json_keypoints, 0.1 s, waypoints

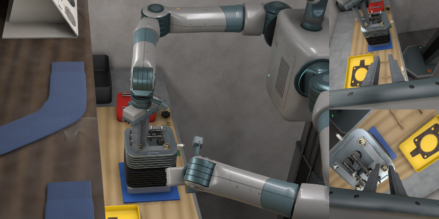R 587 51 234, 0 0 -100, 74 68 0, 25. L 502 323 326, 0 -71 -71, -100 0 0, 24. Base. Camera 796 1455 1394, -16 -80 -58, -99 15 6
{"right": {"points": [587.2, 50.7, 353.6, 570.4, 36.1, 233.5, 603.7, 66.5, 233.6]}, "left": {"points": [502.0, 408.0, 411.3, 479.8, 323.2, 326.4, 524.0, 323.1, 326.4]}, "base": [0.0, 0.0, 0.000]}

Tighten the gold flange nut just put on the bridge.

{"right": {"points": [587.7, 50.9, 353.6, 583.7, 28.8, 233.5, 590.5, 73.4, 233.6]}, "left": {"points": [501.2, 408.7, 410.6, 479.4, 323.2, 326.4, 523.7, 323.1, 326.7]}, "base": [0.0, 0.7, 0.000]}
